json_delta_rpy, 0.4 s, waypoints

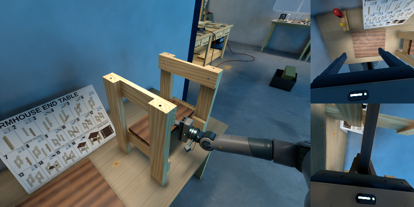R 687 -235 190, 79 61 0, 0 1 100, 19. L 470 399 544, 0 0 -100, 51 -86 0, 128. Base. Head -18 37. Camera 138 -27 744, 75 -24 -61, -31 -95 0

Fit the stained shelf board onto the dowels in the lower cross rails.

{"right": {"position": {"x": -0.5, "y": -0.5, "z": -7.3}, "rotation": {"roll": 0.5, "pitch": -0.1, "yaw": 0.0}, "grip": 0.00}, "left": {"position": {"x": -0.3, "y": -0.1, "z": 0.2}}, "base": {"forward": -0.1, "left": 0.0, "turn_left": 0.0}, "head": {"pan": 0.1, "tilt": 0.1}}
